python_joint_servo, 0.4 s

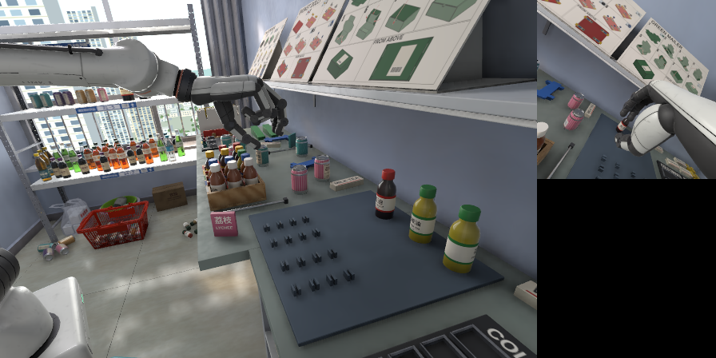R joints 16 -11 107 -23 22 14, 661 -178 1076, 44 -17 -88, 81 -34 47, 41, tips 21 35 176, 33 97 178, 8 97 178, -14 57 94, -30 55 84. Torso joints 305. Base. Camera 290 -667 1219, 55 74 -39, 78 -63 -8
arm.servo_j([0.282, -0.184, 1.867, -0.402, 0.388, 0.246])
arm.gripper.move(0.041)
arm.move_thumb(0.021, 0.035, 0.176)
arm.move_index(0.033, 0.097, 0.178)
arm.move_middle(0.008, 0.097, 0.178)
arm.move_ring(-0.014, 0.057, 0.094)
arm.move_little(-0.030, 0.055, 0.084)
torso.move(0.305)
base.move(0.000, 0.000, 0.000)

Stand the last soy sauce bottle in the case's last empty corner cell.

arm.servo_j([0.472, -0.052, 1.755, 0.226, 0.341, -0.418])
arm.move_ring(-0.014, 0.058, 0.093)
